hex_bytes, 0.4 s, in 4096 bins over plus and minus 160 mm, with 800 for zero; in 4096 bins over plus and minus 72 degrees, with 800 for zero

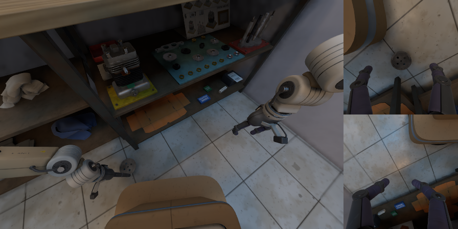R 293 425 185, 0 100 1, -100 0 -3, 50, tips 0 -34 146, 0 33 147. L -298 671 55, 2 100 6, -100 1 4, 126, tips 0 75 146, 0 -74 147. Base. Head -6 57. Camera 852, 0 84 54, 100 0 0

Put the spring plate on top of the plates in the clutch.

800800800800800800994800800800800800800631811BDD7F96B5874000800800800800800800800800800800800
